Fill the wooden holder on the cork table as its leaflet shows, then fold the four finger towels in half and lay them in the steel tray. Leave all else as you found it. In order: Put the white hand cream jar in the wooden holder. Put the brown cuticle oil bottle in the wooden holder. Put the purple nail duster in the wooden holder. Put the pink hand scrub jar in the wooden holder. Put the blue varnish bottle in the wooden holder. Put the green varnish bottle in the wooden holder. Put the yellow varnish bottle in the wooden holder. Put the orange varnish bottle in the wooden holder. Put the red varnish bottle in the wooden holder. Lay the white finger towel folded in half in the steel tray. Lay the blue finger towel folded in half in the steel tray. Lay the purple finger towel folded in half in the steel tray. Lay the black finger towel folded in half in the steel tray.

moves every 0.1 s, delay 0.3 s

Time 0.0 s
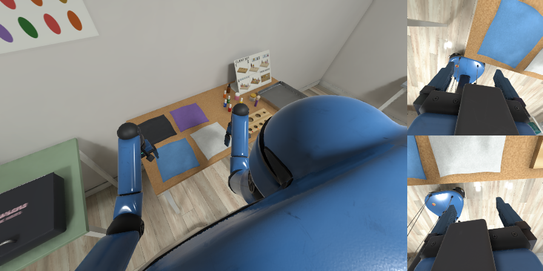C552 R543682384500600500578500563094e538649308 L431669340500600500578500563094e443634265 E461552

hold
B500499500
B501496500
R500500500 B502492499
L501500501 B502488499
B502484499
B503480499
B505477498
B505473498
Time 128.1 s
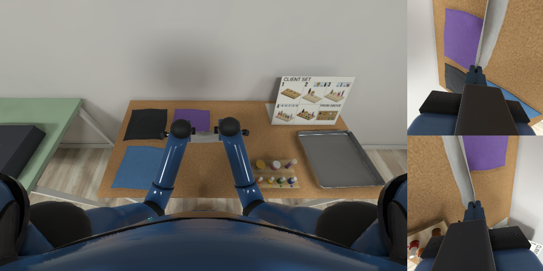C558 R523665361499587549497451587005e549651265 L479666359498587550503550413004e455651263 E500558

B499450500
B500447501
B500444501
B500442500
B499440501
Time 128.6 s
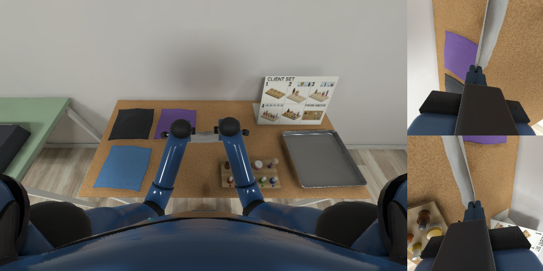C558 R523665361499587549497451587005e549651265 L479666359498587550503550413004e454651263 E500558

B499439501
B499438501
B500437500
B500436501
B500436501
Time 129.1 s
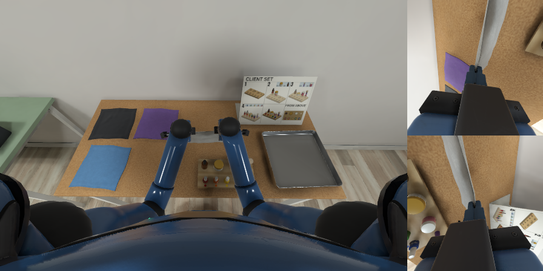C558 R523665361499587549497451587005e552651265 L479666359498587550503550413004e458651263 E500558

B499436501
B499437500
B499438501
B499439501
B500440501
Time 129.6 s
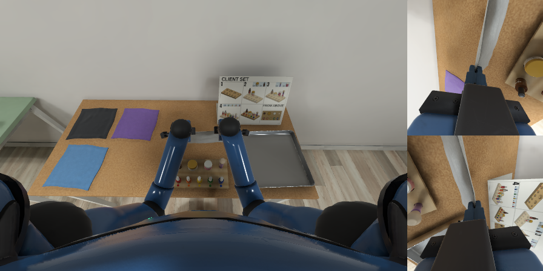C558 R523665361499587549497451587005e552651265 L479666359498587550503550413004e457651263 E500558

B500442500
B500444500
B499447501
B499450501
B499453500
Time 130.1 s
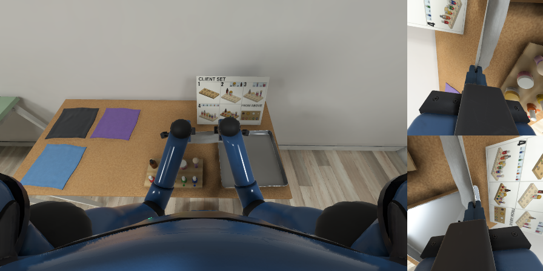C558 R523665361499587549497451587005e548651265 L479666359498587550503550413004e454651263 E500558

B500456500
B500459501
B500463501
B500467500
B500472500
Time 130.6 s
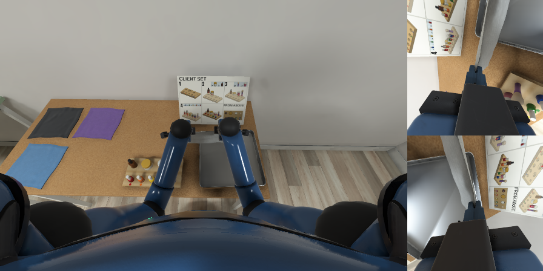C558 R523665361499587549497451587005e548651265 L479666359498587550503550414004e454651264 E500558

B500476500
B500480500
B500484501
B499489501
B500494500
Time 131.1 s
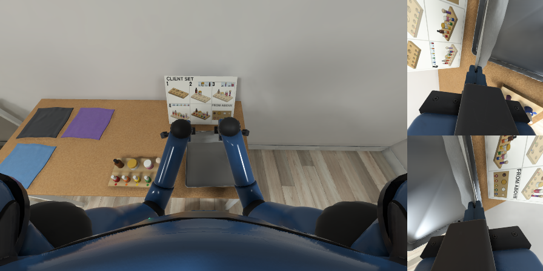C558 R523665361499587549497451587005e548651265 L479666359498587550503550413004e453651263 E500558

hold
hold
hold
hold
hold
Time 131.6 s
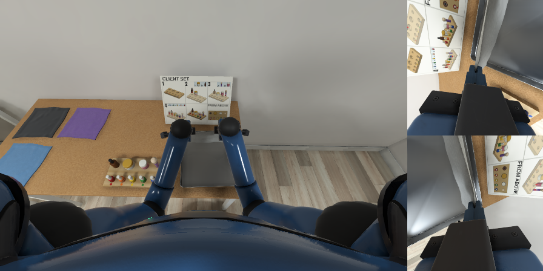C558 R523665361499587549497451587005e548651265 L479666359498587550503550413004e453651264 E500558

hold
hold
hold
hold
hold
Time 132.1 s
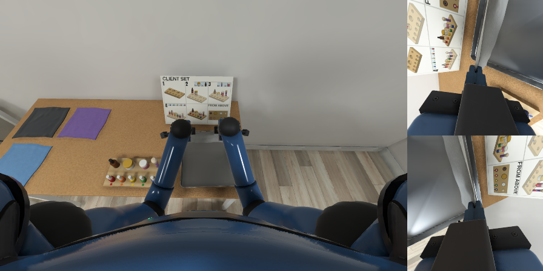C558 R523665361499587549497451587005e548651265 L479666359498587550503550413004e454651263 E500558

hold
hold
hold
hold
hold
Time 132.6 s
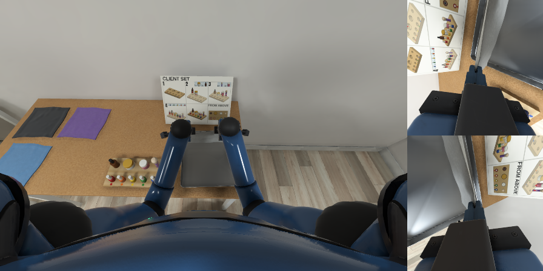C558 R523665361499587549497451587005e548651265 L479666359498587550503550413004e454651263 E500558

hold
hold
hold
hold
R502500503 L502500503
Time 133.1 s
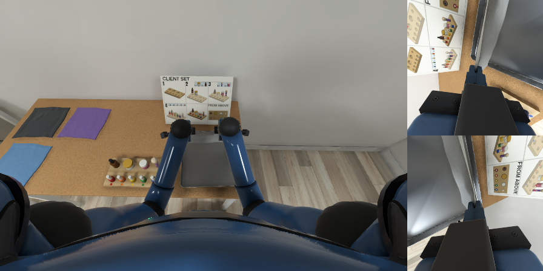C558 R523665361499587549497451587005e548651265 L479666359498587550503550413004e454651263 E500558

R503500506 L503500506
R505500510501500500500 L505500510501500500500
R507501513 L507500513
R509501516502500500500 L509500516501500500500
R510501518 L510500518502500500500
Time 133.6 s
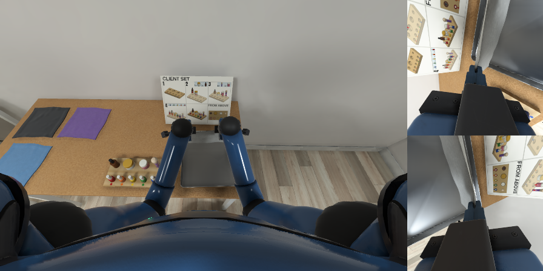C558 R524665363499587549497451587005e548650267 L480666361498587550503550414004e455650266 E500558

R511501518502500500500 L510501518
R510501518 L510501518
R509502517502500500500 L509502517502500500500
R508505514502500500500 L508505514
R506510510502500500500 L506509510
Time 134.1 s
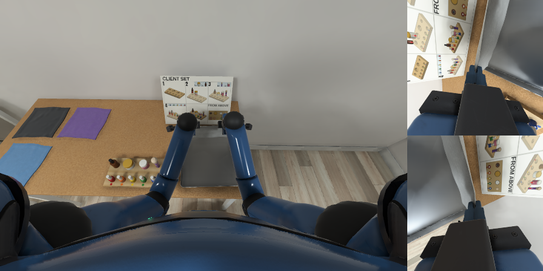C558 R528666371499586551497449586005e548649271 L484666369498586552503552414004e458648271 E500558

R503513507 L503513506502501500500
R501514503502500500500 L501514504
R501512501 L500513501
R500509500 L499509500
R500507500 L500506500501500500500
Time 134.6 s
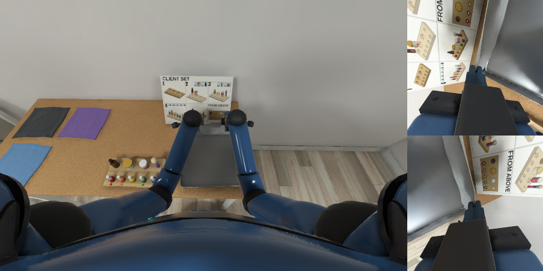C558 R532671378498585553497447585005e549649273 L488671376498585553503553416004e460647275 E500558

R500506498501500500500 L500505499
R500505496 L500505496501499500500
R500507494502500500500 L500507494502499500500
R500509492503500500500 L500510492503500500500
R500511489503500500500 L500512489503501500500
